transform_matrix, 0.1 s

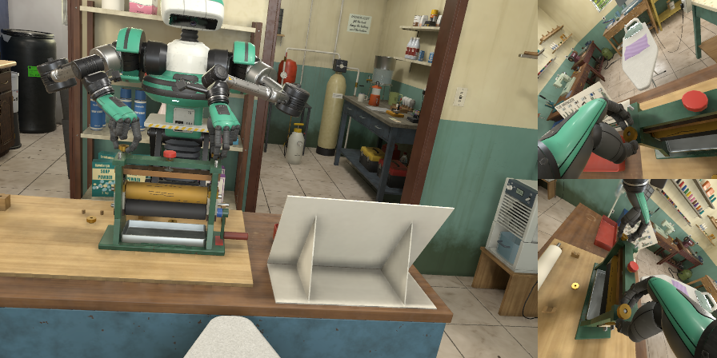R 547 -130 280, 1 -2 -100, 39 92 -1, 26, tips 17 26 124, 25 67 126, 6 68 125, -9 41 58, -22 40 52. L 545 120 283, 0 0 -100, -94 -34 0, 27, tips 15 -26 124, 24 -68 125, 6 -67 125, -10 -41 58, -22 -40 53. Base. Camera 1789 89 630, -94 14 -31, 11 99 12
right matrix: -0.922 0.386 0.008 0.547 0.386 0.922 -0.017 -0.130 -0.014 -0.013 -1.000 0.280; gripper: 0.026; thumb: 0.017 0.026 0.124; index: 0.025 0.067 0.126; middle: 0.006 0.068 0.125; ring: -0.009 0.041 0.058; little: -0.022 0.040 0.052
left matrix: 0.337 -0.942 -0.001 0.545 -0.942 -0.337 0.000 0.120 0.000 0.001 -1.000 0.283; gripper: 0.027; thumb: 0.015 -0.026 0.124; index: 0.024 -0.068 0.125; middle: 0.006 -0.067 0.125; ring: -0.010 -0.041 0.058; little: -0.022 -0.040 0.053
base: 0.000 0.000 0.000

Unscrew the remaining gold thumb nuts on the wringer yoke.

right matrix: -0.624 0.781 0.009 0.546 0.781 0.624 -0.012 -0.128 -0.015 -0.001 -1.000 0.280; gripper: 0.038; thumb: 0.016 0.021 0.124; index: 0.024 0.074 0.126; middle: 0.006 0.072 0.125; ring: -0.010 0.041 0.061; little: -0.021 0.039 0.056
left matrix: -0.164 -0.986 -0.001 0.544 -0.986 0.164 -0.001 0.121 0.001 0.001 -1.000 0.281; gripper: 0.038; thumb: 0.015 -0.020 0.124; index: 0.024 -0.073 0.125; middle: 0.006 -0.072 0.125; ring: -0.010 -0.041 0.061; little: -0.021 -0.039 0.056
